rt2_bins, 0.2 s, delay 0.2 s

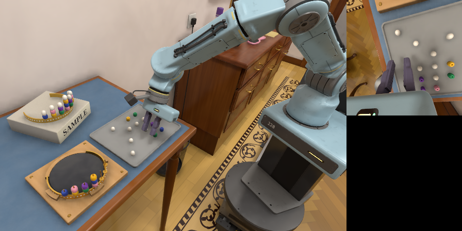R 657 -183 844, 40 16 -90, 36 -93 0, 20. Camera 905 257 1289, -49 -62 -61, -83 55 10

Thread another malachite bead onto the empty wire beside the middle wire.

0 120 125 126 128 128 131 183
